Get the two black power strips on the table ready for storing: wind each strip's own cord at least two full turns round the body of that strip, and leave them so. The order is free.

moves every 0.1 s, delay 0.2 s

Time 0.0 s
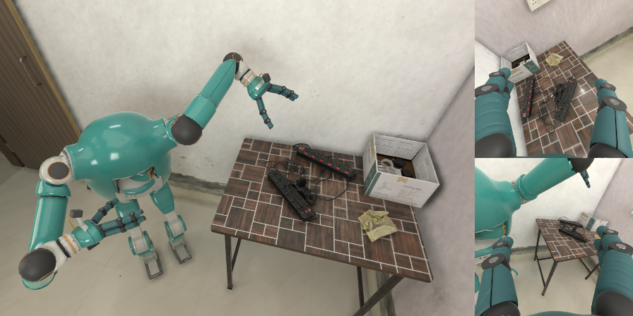C543 R418661366562512577577472443126t500425646i512574647m488574647e341711344 L541627447573557463438533429126t500575645i512426647m488426647e463619409

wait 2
L502499500500500499500
L506498500501500498500e505504499
L509497500502500497500e510508498
L512496500503499496500e513511498
L516495500504499494500e515514497
L519494499505500493500e519517498
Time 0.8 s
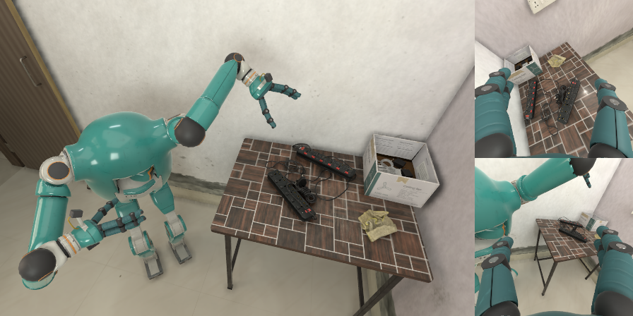C543 R418661366562512577577472443126t500425646i512574647m488574647e341711344 L544626447575555464439537429126t500575645i512426647m488426647e465621409

L521493499506500492500e521519499
L524493498507501491500e523523499
L525492497508501490500e526526501
L527492496510502489500e527528503
L528493494511503488500e528530506
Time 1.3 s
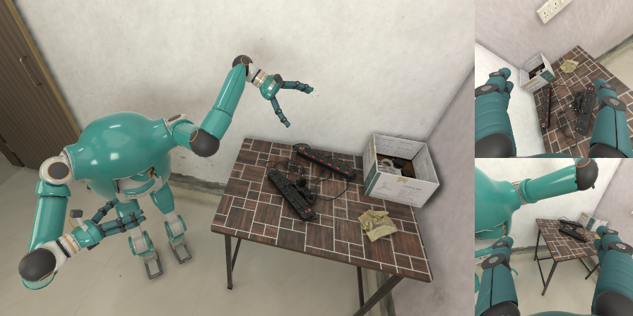C543 R418661366562512577577472443126t500425646i512574647m488574647e341711344 L556622446583547469446553435126t500575645i512426647m488426647e476631408

L528494492512504488500e532535510
L528495489514506489500e532538512
L528498487515507489500e529537515
L527502484516509489500e529540519
L527506482517510490500e528539523
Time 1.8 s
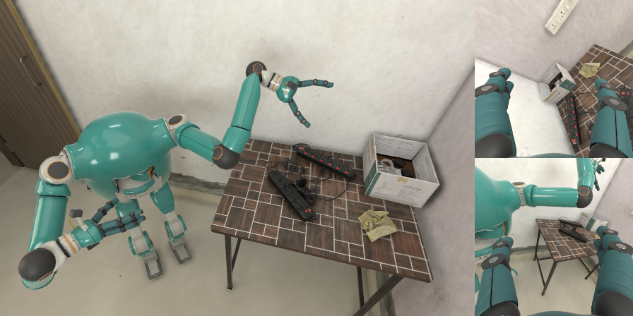C543 R418661366562512577577472443126t500425646i512574647m488574647e341711344 L572619441589536472455577454126t500575645i512426647m488426647e492649412

L526512481518512492500e527538528
L524518479519513494500e526538533
L521523479519514496500e524536538
L520531479520515498500e521534541
L517537481519516500500e518530542
